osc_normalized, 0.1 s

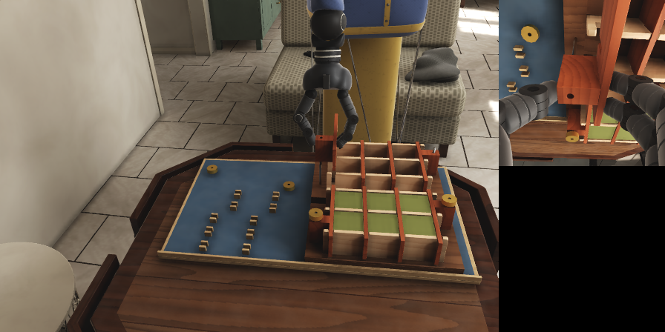R 838 -148 924, 32 0 -95, 4 100 1, 44, tips 0 -33 176, 15 33 178, -15 33 178. Camera 1769 -151 1493, -81 -16 -57, -14 99 -8

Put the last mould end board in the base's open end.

[0.001, 0.000, -0.013, 0.000, 0.000, 0.000, 0.62, 0.000, 0.000, 0.000, 0.000, 0.000, 0.000, 0.000, 0.000, 0.000]
